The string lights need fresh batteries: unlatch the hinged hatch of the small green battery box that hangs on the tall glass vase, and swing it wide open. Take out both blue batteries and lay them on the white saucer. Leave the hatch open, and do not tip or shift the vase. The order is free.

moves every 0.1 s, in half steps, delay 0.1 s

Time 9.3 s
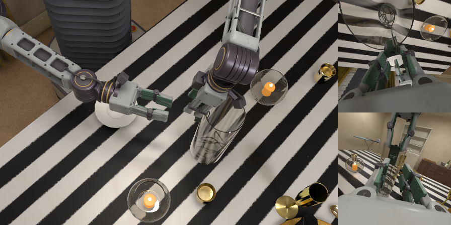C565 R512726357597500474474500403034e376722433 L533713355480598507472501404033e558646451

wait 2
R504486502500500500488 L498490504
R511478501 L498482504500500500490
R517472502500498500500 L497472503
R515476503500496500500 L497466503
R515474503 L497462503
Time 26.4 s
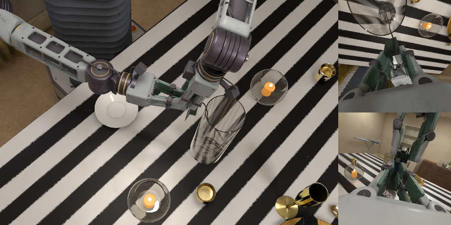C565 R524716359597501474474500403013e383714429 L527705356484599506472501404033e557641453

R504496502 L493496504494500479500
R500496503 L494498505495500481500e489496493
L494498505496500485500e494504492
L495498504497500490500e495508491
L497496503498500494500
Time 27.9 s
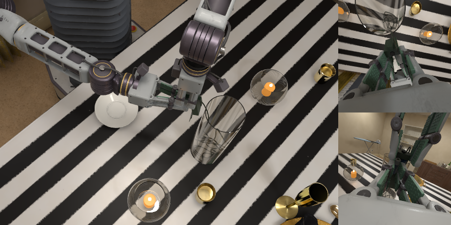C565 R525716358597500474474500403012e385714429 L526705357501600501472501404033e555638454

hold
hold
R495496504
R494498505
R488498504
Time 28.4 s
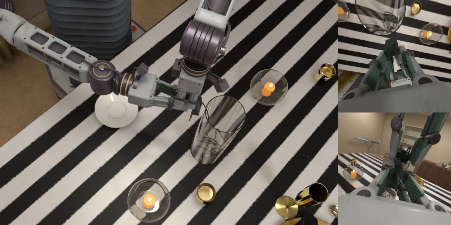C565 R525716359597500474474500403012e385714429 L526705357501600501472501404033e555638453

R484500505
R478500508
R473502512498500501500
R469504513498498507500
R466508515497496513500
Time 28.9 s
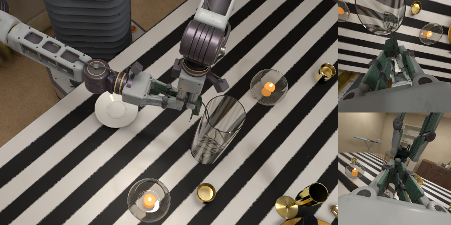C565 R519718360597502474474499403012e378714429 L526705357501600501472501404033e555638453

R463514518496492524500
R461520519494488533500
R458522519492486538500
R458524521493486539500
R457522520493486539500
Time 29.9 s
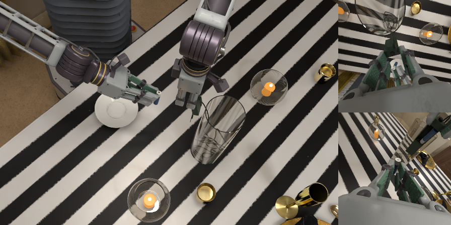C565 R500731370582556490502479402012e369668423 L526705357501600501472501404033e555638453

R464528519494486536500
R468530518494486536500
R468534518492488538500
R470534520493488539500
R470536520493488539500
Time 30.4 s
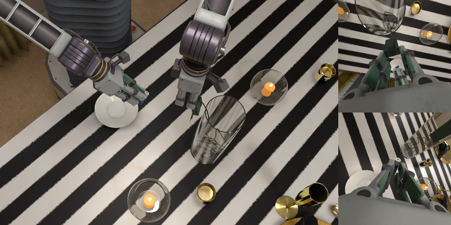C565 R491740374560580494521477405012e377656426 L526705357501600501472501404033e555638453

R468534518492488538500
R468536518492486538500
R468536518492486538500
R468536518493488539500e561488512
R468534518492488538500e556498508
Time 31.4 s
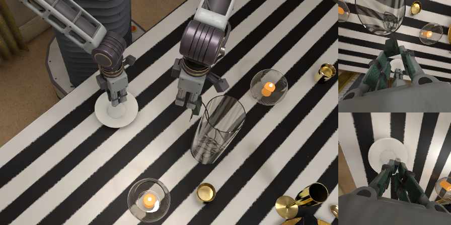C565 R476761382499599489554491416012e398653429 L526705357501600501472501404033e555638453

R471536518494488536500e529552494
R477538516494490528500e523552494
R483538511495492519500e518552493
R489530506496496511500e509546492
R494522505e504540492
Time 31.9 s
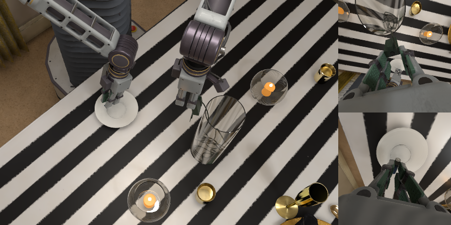C565 R471771385478596483561500421012e403664428 L526705357501600501472501404033e555638453

R497508503500500500500
hold
R500496503
hold
hold
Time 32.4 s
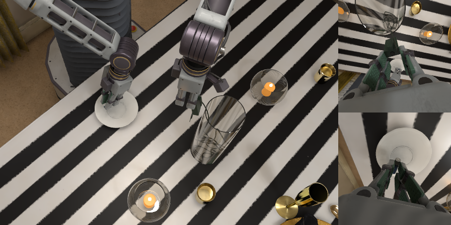C565 R471772385478596483561500421012e403666427 L526705357501600501472501404033e555638453

hold
R497498503
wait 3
R501504504
R506512508e506528498
R509520511e502540496
R507522512e498548494
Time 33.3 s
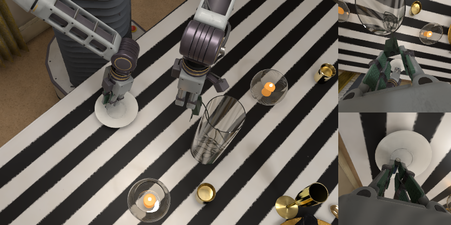C565 R472775386478596484561501421012e403668427 L526705357501600501472501404033e555638453

R504522507e499544496
R499518506e497536497
R500510503e496528498
R500506503500500500510e499528498
R497504503500500500508
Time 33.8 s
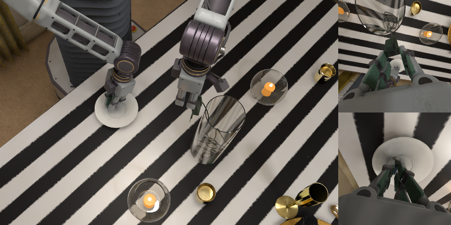C565 R473779386478596483561501421010e401678426 L526705357501600501472501404033e555638453

hold
hold
hold
hold
R500486503
R500476503
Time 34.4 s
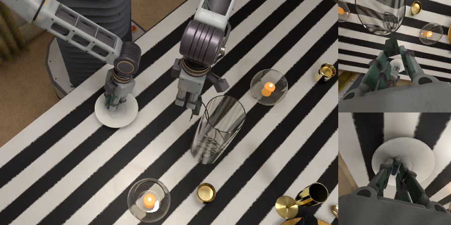C565 R473780387478596484561501421019e401678426 L526705357501600501472501404033e555638453

R498458501500502497500
R502446499501502494500
R508442494501506486500
R515448493505508478500
R518452488507510471500
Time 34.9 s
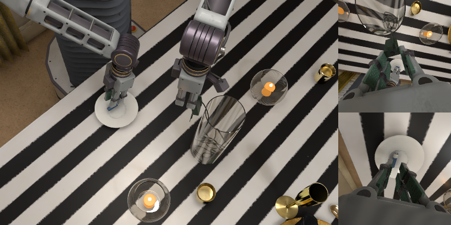C565 R475768385486598485558496419019e395672425 L526705357501600501472501404033e555638453

R523456487508512465500
R526458484506512464500
R524458485506512464500
R524456485508512462500
R526456484507512461500
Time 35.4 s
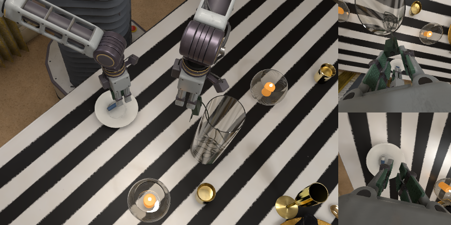C565 R482757381516598492546485412019e383672423 L526705357501600501472501404033e555638453

R526456484505512462500
R524456485506512464500
R524458485506512464500
R524458485506512464500
R524456485508514462500
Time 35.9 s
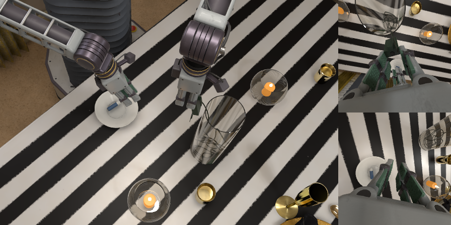C565 R489746377546588494530478407019e372677422 L526705357501600501472501404033e555638453

R523454484508514462500
R524454485506512464500
R525456487505512462500
R526458484505514462500
R526460484504516463500
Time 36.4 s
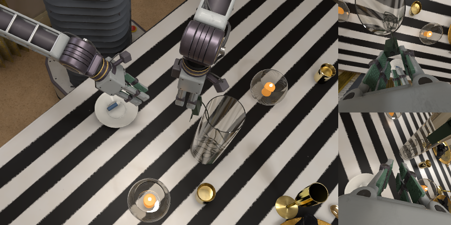C565 R496735372572569492511478403019e366685423 L526705357501600501472501404033e555638454

R527464486502518465500e494530502
R528470490502518465500e498526501
R530472489501520466500e501522502
R528472490502520467500
R528470490502522467500
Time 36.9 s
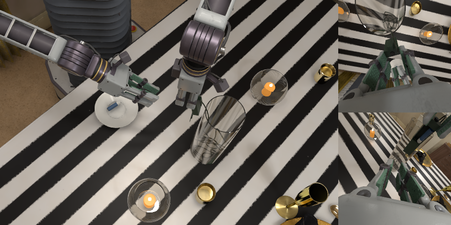C565 R504728368587545480488480403019e364690424 L526705357501600501472501404033e555638454

R528470487502522467500
R526474491500518472500e528462493
R520480499499512477500e536426494 Le494506489
R516480500499510480500e549406496
R513478494501514479500e554418503
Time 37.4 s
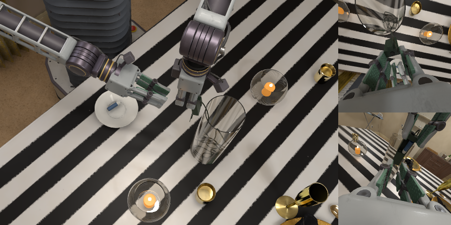C565 R510723365591526469471486405019e368680423 L526705357501600501472501404033e555638453

R518474490501518476500e554456503
R521472488500520472500e547494500
R525472487502520470500
R525478487501518473500
R528480487501514479500
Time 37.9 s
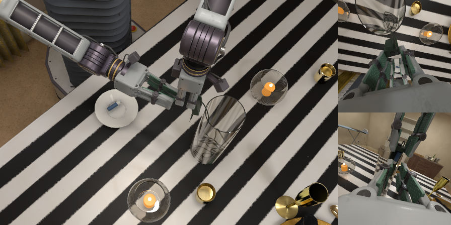C565 R517717361588503453453498411019e382670423 L526705357501600501472501404033e555639453

R525486487500508487500
R519490492
R510494497499502498500
hold
hold
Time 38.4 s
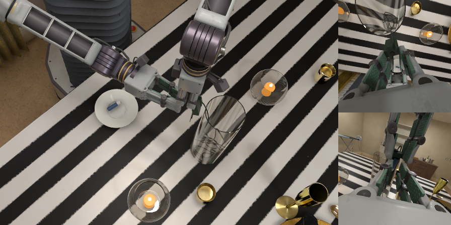C565 R522716358587498450450501413019e387674423 L526705357501600501472501404033e555638453

hold
hold
R506496501
R516496497
R520496496
R516496495
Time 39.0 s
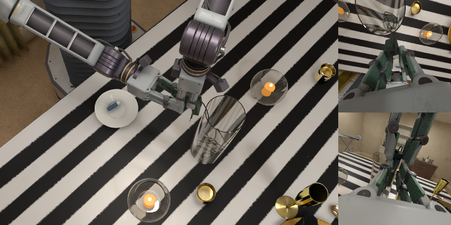C565 R524716357587498450450501413019e390675423 L526705357501600501472501404033e555638453

R511496494
R509496498
hold
hold
hold
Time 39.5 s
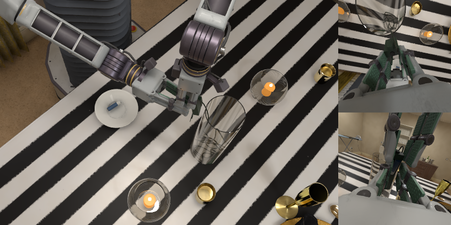C565 R527716356586498450450501414019e392677424 L526705357502600501472502404033e555638453

R498496504500500500490
hold
hold
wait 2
R497494503500500500496
hold
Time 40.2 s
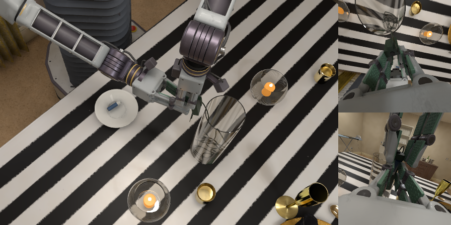C565 R527716356586498450450501413012e392677424 L526705357501600501472501404033e555638453

hold
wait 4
R495494504
R493496504
R487496506e497498500
R484498508
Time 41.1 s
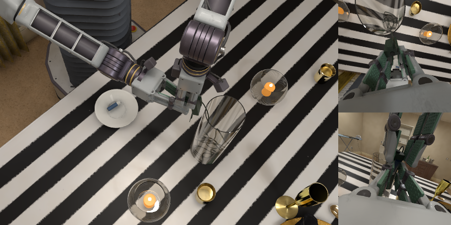C565 R526716356587499450450501413012e392676424 L526705357501600501472501404033e555638453

R479498509
R475504510500498503500
R470508511501496507500
R469510513499494511500
R480504511499496508500
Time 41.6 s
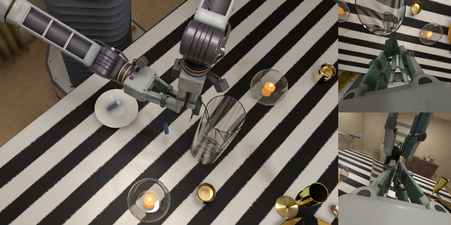C565 R519718358588503452452498412007e385673423 L526705357501600501472501404033e555638453

R492498506
hold
hold
hold
hold
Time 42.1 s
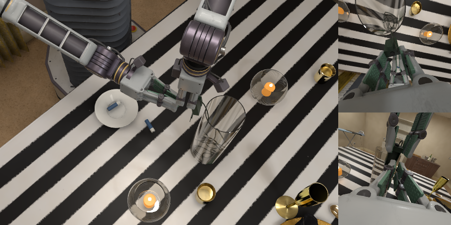C565 R519718359588504452452498412007e385672423 L526705357501600501472501404033e555638453

hold
hold
hold
hold
R488496507500500500523 L500496503500500503500
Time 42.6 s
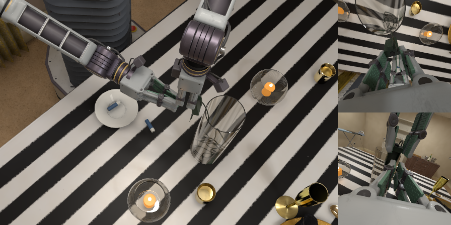C565 R519718359588504452452498412007e385672423 L526705357501600501472501404033e555638453

R477496513 L501496502501500504500
R460494520 L504496502503500510500
R442492524500502500500 L506494501504500515500
R421488520500504500500e439474504 L508494501504500517500
R407486516500506500500e431472507 L510496500504500517500
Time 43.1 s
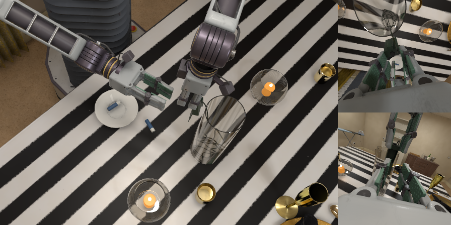C565 R509718362587504451451498413030e377669423 L527705356493600503472501404033e556640453

R397482509499510498500e422472512 L510496500505500516500
R389482506499512498500e420476516 L510496500504500515500
R386480503500512500500e415476523 L507496499503498510500
R383482502500512500500e412480528 L508498501
R383482502500512500500e413482532 L507496499501500502500
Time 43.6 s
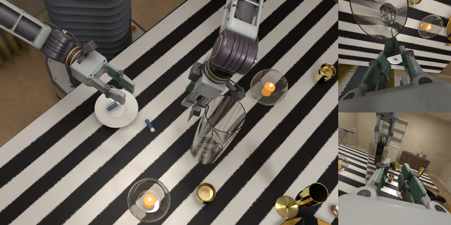C565 R479714364582504442442498418030e352658429 L531705356480598507473501404033e558645452

R384482504500510500500e417486537 L507496499
R387482504500510500500e418490541 L504496502
R389482503500512500500e419494546 L503498503
R389482503499512498500e421496549
R394484504499510498500e425502551
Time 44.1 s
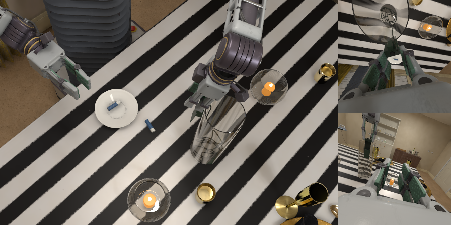C565 R450710364575504434434498425030e329655440 L532705355480598507472502404033e558645452

R419486502500508500500e435518543
R447490502500506500500e450530531
R476494502
hold
hold
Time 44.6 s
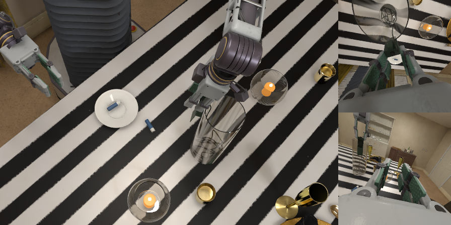C565 R438708365573504431431498427030e319658448 L532705355480598507472502404033e558645452

R498498501
hold
hold
L501500502
L504504502
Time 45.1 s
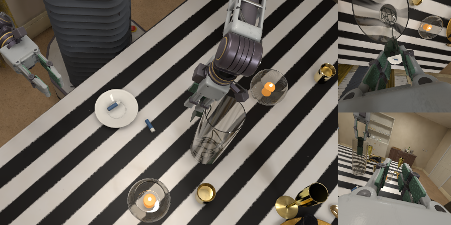C565 R438708364573504431431498427030e319658448 L532705355480598507472502404033e558645452

L503508503
L500508503
L500508503
L500508503
L500510503
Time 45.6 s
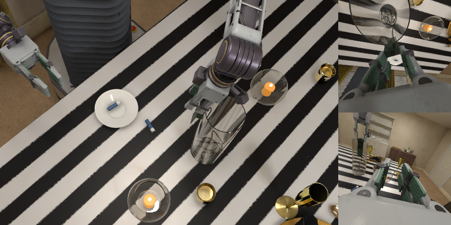C565 R438708364573504431431498427030e319658448 L533707355480598507472502404033e559646451

L500510503
L500508503
L500508503
L500508503
L500508503
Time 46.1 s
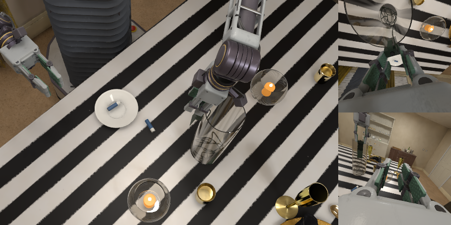C565 R438708364573504431431498427030e319658448 L533711355480598507472502404033e559647451

L500508503
L500506503
hold
hold
hold
L500496503499500498515
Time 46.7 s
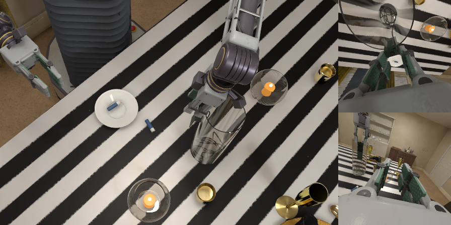C565 R438708364573504431431498427030e319658448 L533713355480598507472502404033e559648451

hold
hold
L498498504500500500500
L497494503
L495488504
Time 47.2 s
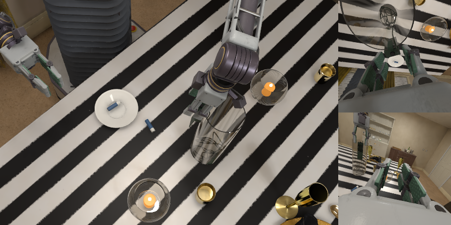C565 R438708364573504431431498427030e319658448 L533713355480598507472501404048e559648451

L491478505
L485468507
L466466512
L441470520
L428480525499504498492
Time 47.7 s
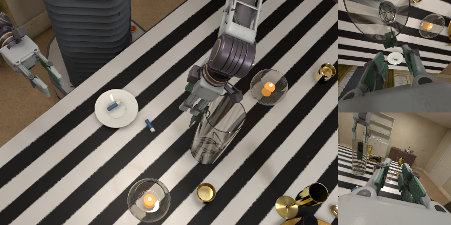C565 R438708364573504431431498427030e319658448 L526707357480598507472501404048e559644452

L428490525497512497500
L441504525496520495500
L458514521496528495500
L474520522495534494500
L478522521492538494500
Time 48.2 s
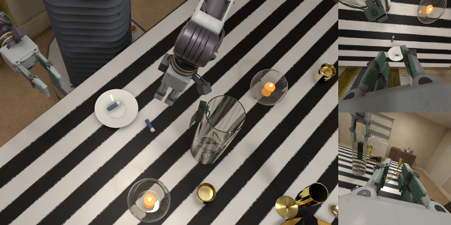C565 R438708364573504431431498427030e319658448 L513708362485599507457500410040e557642453

L480522519491538492500
L480522519492536491500
L480522519492536491500
L478522521494536492500
L480524519494536492500
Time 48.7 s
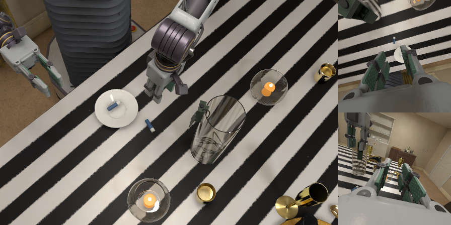C565 R438708364573504431431498427030e319658448 L507715367495600503427499432040e558641454

L481528518494534492500
L486536514495526494494
L490548510497516497500
L495550507499508498500
L498542504
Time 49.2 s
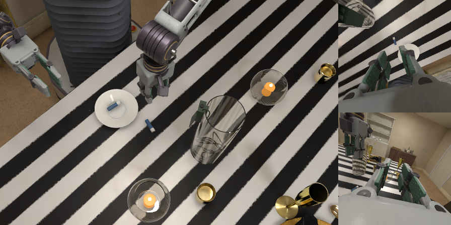C565 R438708364573504431431498427030e319658448 L504727370500600501415501448034e557643452

L500522503e500518490
L500508503
hold
L500496503
hold
R500500503 L500500503
